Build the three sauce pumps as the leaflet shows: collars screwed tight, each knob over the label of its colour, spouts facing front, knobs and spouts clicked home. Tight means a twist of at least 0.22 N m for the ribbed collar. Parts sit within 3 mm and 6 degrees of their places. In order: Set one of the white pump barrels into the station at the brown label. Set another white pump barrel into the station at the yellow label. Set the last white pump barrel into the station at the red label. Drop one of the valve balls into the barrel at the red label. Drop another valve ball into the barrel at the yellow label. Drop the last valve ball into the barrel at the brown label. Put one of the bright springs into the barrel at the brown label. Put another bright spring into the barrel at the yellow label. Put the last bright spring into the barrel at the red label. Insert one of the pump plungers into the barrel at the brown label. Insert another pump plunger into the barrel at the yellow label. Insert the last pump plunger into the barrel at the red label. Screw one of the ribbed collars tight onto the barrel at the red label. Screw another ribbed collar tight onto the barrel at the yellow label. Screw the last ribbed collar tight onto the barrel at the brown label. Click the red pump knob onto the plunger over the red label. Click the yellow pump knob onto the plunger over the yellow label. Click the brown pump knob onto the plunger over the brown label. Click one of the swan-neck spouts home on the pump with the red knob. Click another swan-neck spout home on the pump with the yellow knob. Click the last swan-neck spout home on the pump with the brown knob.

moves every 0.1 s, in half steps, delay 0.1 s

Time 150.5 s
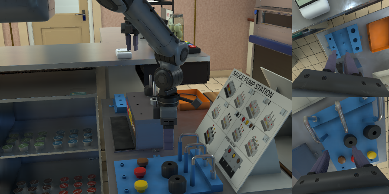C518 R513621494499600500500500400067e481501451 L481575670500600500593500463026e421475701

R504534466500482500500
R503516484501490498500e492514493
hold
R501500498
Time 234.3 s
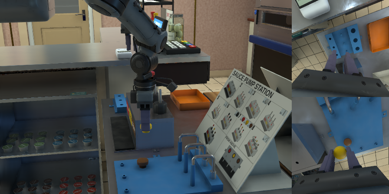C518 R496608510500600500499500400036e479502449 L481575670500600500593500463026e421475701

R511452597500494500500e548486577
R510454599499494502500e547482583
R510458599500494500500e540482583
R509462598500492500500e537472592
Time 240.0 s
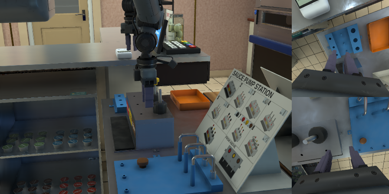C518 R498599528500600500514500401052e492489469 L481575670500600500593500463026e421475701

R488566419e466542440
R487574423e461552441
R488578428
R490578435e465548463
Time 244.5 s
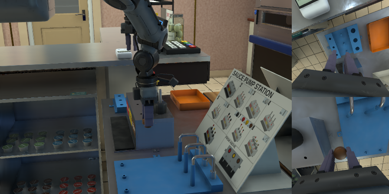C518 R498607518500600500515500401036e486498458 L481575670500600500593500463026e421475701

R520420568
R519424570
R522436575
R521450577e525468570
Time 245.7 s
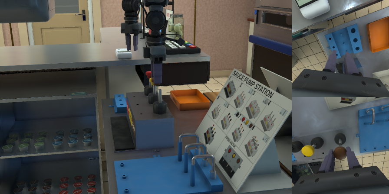C518 R506582548500600500515500401036e496483482 L481575670500600500593500463026e421475701

R515518500
R511516499
R506516500
R502518501
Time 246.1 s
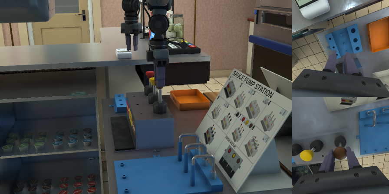C518 R509586548500600500515500401036e496485483 L481575670500600500593500463026e421475701

R500518500
R500520500
R500520500
R498522499
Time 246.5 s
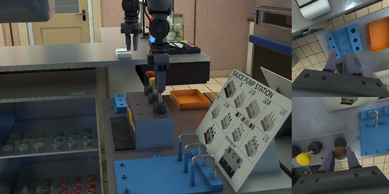C518 R510589548500600500515500401036e496487484 L481575670500600500593500463026e421475701

R498522499
hold
hold
hold
R496516499
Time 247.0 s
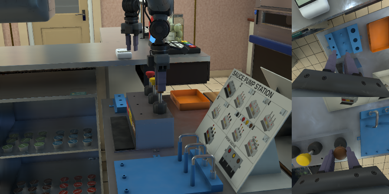C518 R510589548500600500515500401036e496488484 L481575670500600500593500463026e421475701

R496508499
R498500499
R498494499
hold
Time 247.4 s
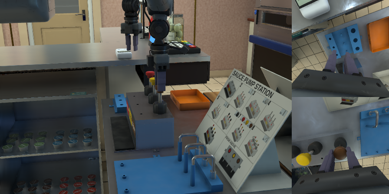C518 R510589548500600500515500401036e496488484 L481575670500600500593500463026e421476701

R501494498
hold
hold
R502498501
R502500501500500500516
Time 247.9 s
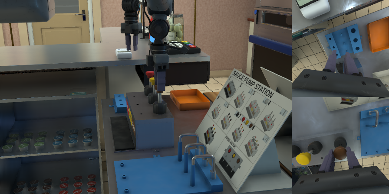C518 R509589548500600500515500401036e496488483 L481574670500600500593500463026e421475701

R500500500
hold
hold
hold
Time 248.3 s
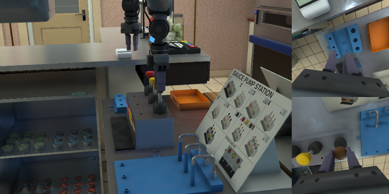C518 R509589548500600500515500401040e496488483 L481575670500600500593500463026e421475701

hold
hold
hold
R501484498
R504466495499500502473
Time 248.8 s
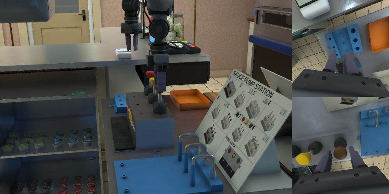C518 R509589548500600500515500401052e496488483 L481575670500600500593500463026e421475701

R516454482
R528454462
R542476442e488474461
R552502430
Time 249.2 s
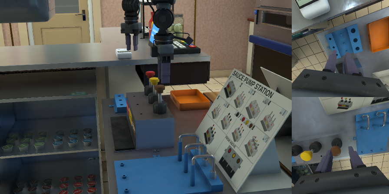C518 R514580542500600500515500401041e495482479 L481575670500600500593500463026e421475701

R554530430
R548550435
R544562442
R542568443
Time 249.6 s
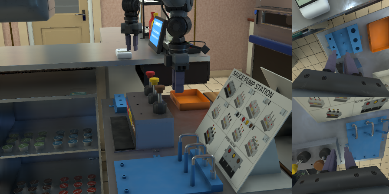C518 R525587527499600500515500401025e493483471 L481575670500600500593500463026e421475701

R542568443
R541568445
R540566449
R534562456
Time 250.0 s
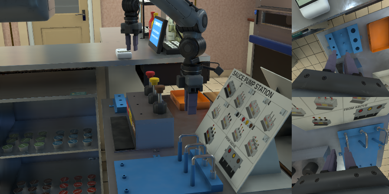C518 R534602515499600500515500401025e492492470 L481575670500600500593500463026e421475701

R521552473
R508538488
R503520497
hold
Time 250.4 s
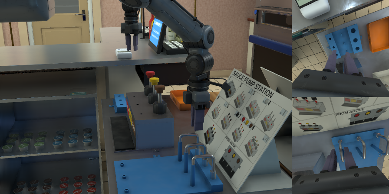C518 R538613510499600500515500401025e492498472 L481575670500600500593500463026e421475701

hold
R500500500
R500502500
R498512499501502498500
R494522500
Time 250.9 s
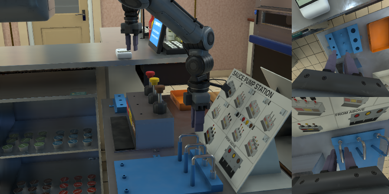C518 R538613510500600500515500401025e492499473 L481575670500600500593500463026e421475701

R494532500
R498536499
R500532500
R500522500
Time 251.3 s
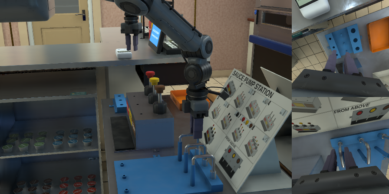C518 R537620510500600500514500401025e492503474 L481575670500600500593500463026e421475701

R500510500
R500504500
hold
R500500500500500500481
hold
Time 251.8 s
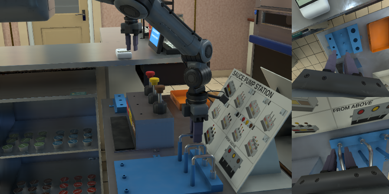C518 R537622510500600500514500401025e492505475 L481575670500600500593500463026e421475701

hold
hold
hold
hold
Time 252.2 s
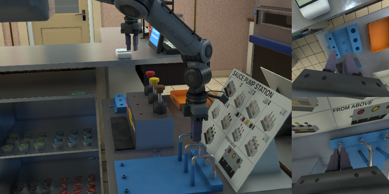C518 R537622510500600500514500401009e492505475 L481575670500600500593500463026e421475701

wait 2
R499480502
R498458506e503466488
R495436511
R487422521
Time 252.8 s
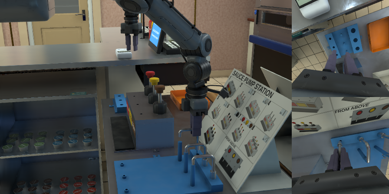C518 R537616510500600500514500401009e492502474 L481575670500600500593500463026e421475701

R477416535
R469414549
R465414556
R465414556
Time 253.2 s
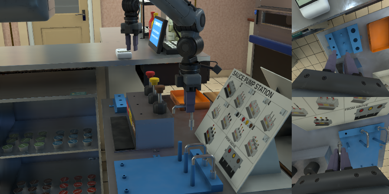C518 R532598519501600500514500401009e492491469 L481575670500600500593500463026e421475701

R463414556
R462414558e504454516
R464416558e505450524
R464418560e504436535
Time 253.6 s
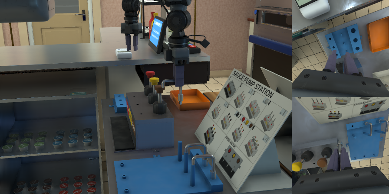C518 R524579531501600500514500401009e492482471 L481575670500600500593500463026e421475701

R459426567e504436543
R453440574e503440555
R447458582e505456562
R443476587e508480571
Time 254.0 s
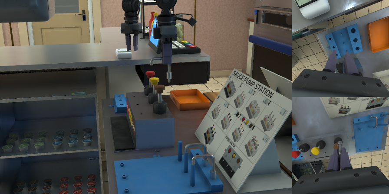C518 R514564547501600500514500401009e493468480 L481575670500600500593500463026e421475701

R442490591
R441500593
R442508591
R442518589
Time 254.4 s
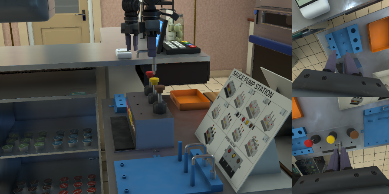C518 R501562567500600500514500401009e495466496 L481575670500600500593500463026e421475701

R446536584
R452554580
R457568569e491540581
R461576562e489550574
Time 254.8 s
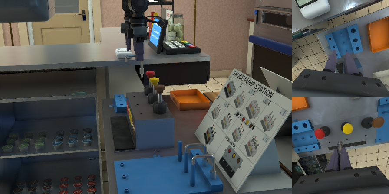C518 R490571585500600500514500401009e495473515 L481575670500600500593500463026e421475701

R465578556e487554567
R467576555e481558563
R473560542e486554548
R481540528e488536528
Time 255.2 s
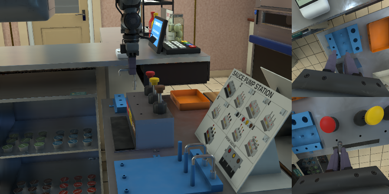C518 R482588597500600500514500401009e492484531 L481575670500600500593500463026e422475701

R492520512e494518513
hold
hold
hold
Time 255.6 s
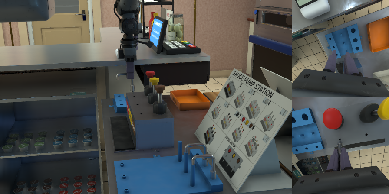C518 R480592600500600500514500401009e490489535 L481574670500600500593500463026e421475701

R506506500499498502500
R515512500
R513514500499500502500
R504514499
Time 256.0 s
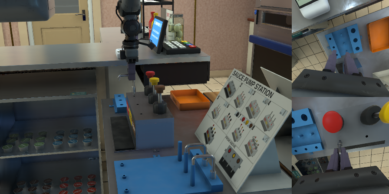C518 R482594599499600500515500401009e490490535 L481575670500600500593500463026e421475701

R500514500
R500516500
R500518500
R500520500
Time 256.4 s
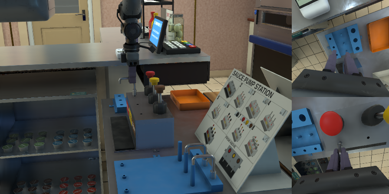C518 R482597599499600500515500401009e490492535 L481575670500600500593500463026e421475701

R500520500
R502522499
R502524499
hold
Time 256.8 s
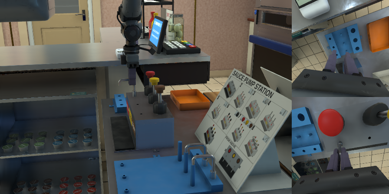C518 R482599600499600500515500401009e489494536 L481575670500600500593500463026e422475701

hold
hold
R502508499
R502498499
R502494499
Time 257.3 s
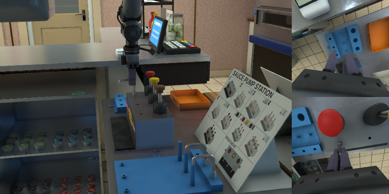C518 R482599600498600500515500401009e489494536 L481575670500600500593500463026e422475701

hold
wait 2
R502496501
R502500501498500499516
hold
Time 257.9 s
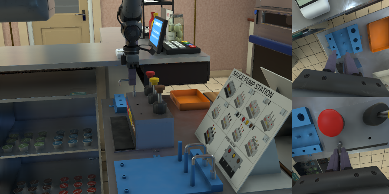C518 R482599600498600500515500401009e489494536 L481574670500600500593500463026e421475701

R501500498501500498500
hold
R500500500
hold
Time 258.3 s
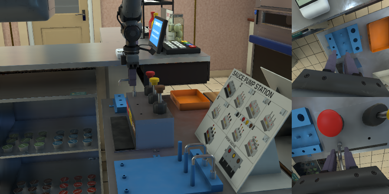C518 R482599599499600500515500401025e489494535 L481575670500600500593500463026e421475701

hold
hold
R500482500
R501460498
R508442488
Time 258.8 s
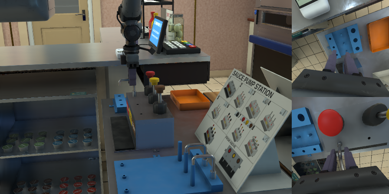C518 R482597599499600500515500401025e489493535 L481575670500600500593500463026e421475701

R514432475
R527438450
R538452428
R546468415e520464416
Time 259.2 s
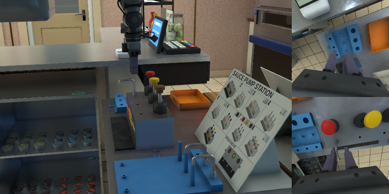C518 R486584594500600500515500401025e493484527 L481574670500600500593500463026e421475701

R547480410
R548490408
R550496406
R550500406
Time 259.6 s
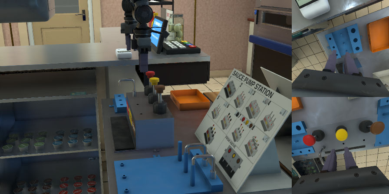C518 R496579574499600500515500401025e497478508 L481575670500600500593500463026e421475701

R550500408
R550500406
R550502408e489490424
R550506408e487492431
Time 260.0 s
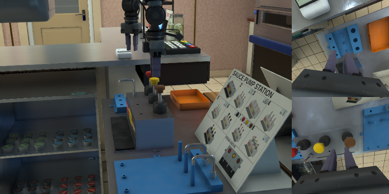C518 R507579554499600500515500401025e496477489 L481575670500600500593500463026e421475701

R550512408e484496433
R547524410e485508439
R546536414e487514452
R543546419
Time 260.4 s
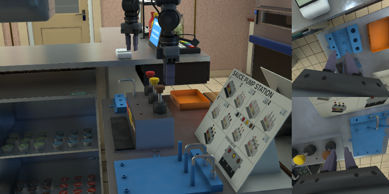C518 R518582533499600500515500401025e493477474 L481575670500600500593500463026e421475701

R542554423501500498500
R542558423
R542560423
R542560423e492546477
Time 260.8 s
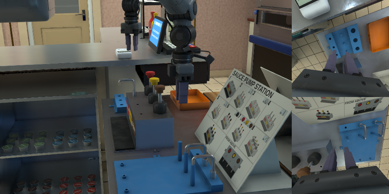C518 R527593516499600500515500401025e491482467 L481575670500600500593500463026e421475701

R541558425
R539556426
R539552432
R528542446e492540493
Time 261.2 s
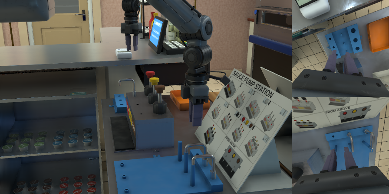C518 R536606499499600500515500401025e490491464 L481575670500600500593500463026e421475701

R519528464
R509514482
hold
R500500500
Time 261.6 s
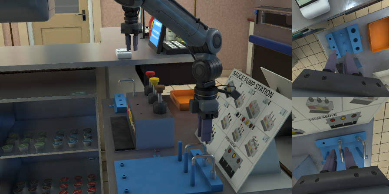C518 R541613491499600500515500401025e489497464 L481575670500600500593500463026e421475701

hold
R498502499
R498512501
R498522501
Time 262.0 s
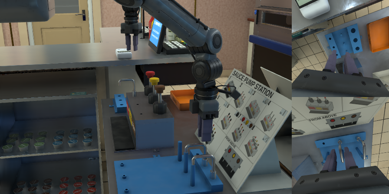C518 R541613491500600500515500401025e489497464 L481575670500600500593500463026e421475701

R498532501
R499536502
R500532500
R500522500
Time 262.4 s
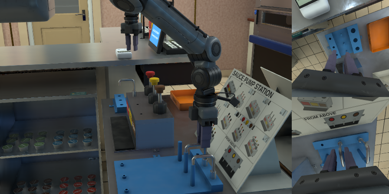C518 R540619491500600500515500401025e489502466 L481575670500600500593500463026e421475701

R500512500
hold
hold
R500500500501502498481
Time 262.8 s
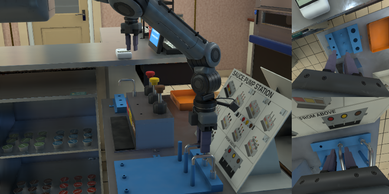C518 R541622491500600500515500401025e489504467 L481575670500600500593500463026e421475701

hold
R500500500500500500500
hold
R500500500
